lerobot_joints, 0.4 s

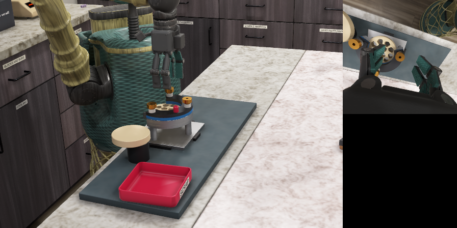R joints 157 17 39 89 153 83 169, 688 -83 1179, 0 0 -100, -74 67 0, 81. Torso joints 431. Camera 2058 -535 1700, -87 29 -40, 34 94 -5
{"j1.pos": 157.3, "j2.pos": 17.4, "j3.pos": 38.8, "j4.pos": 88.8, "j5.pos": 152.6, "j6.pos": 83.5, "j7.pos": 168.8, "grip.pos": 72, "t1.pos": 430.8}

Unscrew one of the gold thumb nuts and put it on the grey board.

{"j1.pos": 156.6, "j2.pos": 17.9, "j3.pos": 38.9, "j4.pos": 90.6, "j5.pos": 151.7, "j6.pos": 81.8, "j7.pos": 167.3, "grip.pos": 33, "t1.pos": 430.8}
